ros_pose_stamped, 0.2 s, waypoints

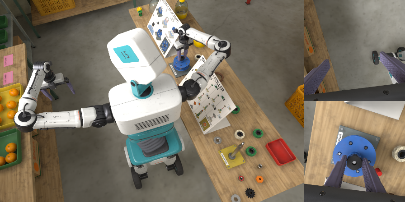R 494 -386 120, 0 0 -100, 20 -98 0, 38. L 354 455 240, 0 0 -100, 0 -100 0, 128. Base. Camera -510 86 1313, 51 -11 -85, -29 -96 -5
right_pose: {position: {x: 0.4940, y: -0.3856, z: 0.1199}, orientation: {x: -0.995, y: -0.099, z: 0.000, w: 0.001}}
right_gripper: {position: 0.0384}
left_pose: {position: {x: 0.3543, y: 0.4552, z: 0.2396}, orientation: {x: 1.000, y: 0.001, z: 0.001, w: 0.000}}
left_gripper: {position: 0.1280}
base: {forward: 0.0000, left: 0.0000, turn_left: 0.000}

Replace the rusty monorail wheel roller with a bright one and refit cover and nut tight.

right_pose: {position: {x: 0.4935, y: -0.3862, z: 0.1173}, orientation: {x: -0.994, y: -0.111, z: 0.000, w: 0.001}}
right_gripper: {position: 0.0528}
left_pose: {position: {x: 0.3547, y: 0.4549, z: 0.2396}, orientation: {x: 1.000, y: 0.001, z: 0.000, w: 0.000}}
